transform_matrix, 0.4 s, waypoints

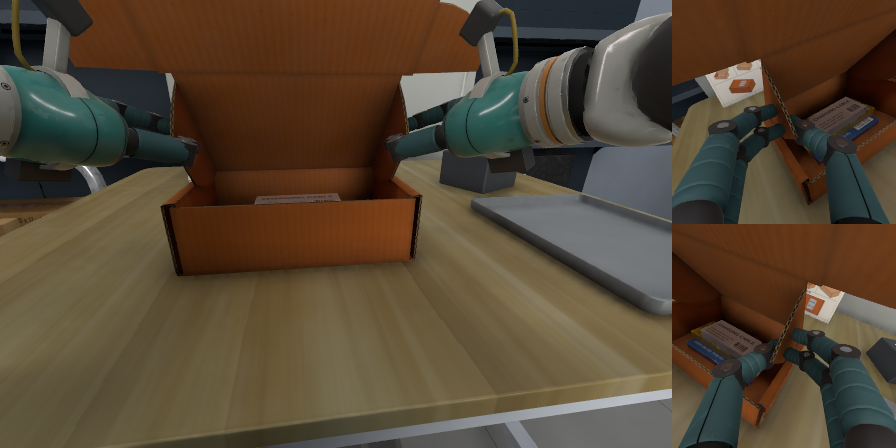R 530 -121 134, 87 41 -26, 48 -83 28, 2, tips 0 -8 145, 12 15 148, -12 6 146. L 522 118 135, 90 -36 -25, -42 -86 -28, 2, tips 0 9 145, 12 -15 148, -12 -5 146. Base. Head -6 22. Camera 181 -10 176, 92 -10 -37, -10 -99 0
right matrix: 0.098 0.476 0.874 0.530 0.366 -0.834 0.413 -0.121 0.926 0.279 -0.256 0.134; gripper: 0.002; thumb: 0.000 -0.008 0.145; index: 0.012 0.015 0.148; middle: -0.012 0.006 0.146
left matrix: 0.114 -0.421 0.900 0.522 -0.353 -0.864 -0.360 0.118 0.929 -0.277 -0.247 0.135; gripper: 0.002; thumb: 0.000 0.009 0.145; index: 0.012 -0.015 0.148; middle: -0.012 -0.005 0.146
base: 0.000 0.000 0.000
head: -0.104 0.383

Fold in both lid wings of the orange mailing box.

right matrix: 0.090 0.488 0.868 0.530 0.375 -0.824 0.424 -0.117 0.923 0.287 -0.257 0.132; gripper: 0.000; thumb: 0.000 -0.005 0.144; index: 0.012 0.010 0.147; middle: -0.012 0.005 0.146
left matrix: 0.110 -0.439 0.892 0.523 -0.363 -0.853 -0.375 0.114 0.925 -0.282 -0.253 0.130; gripper: 0.000; thumb: 0.000 -0.002 0.139; index: 0.012 0.003 0.142; middle: -0.012 0.002 0.142
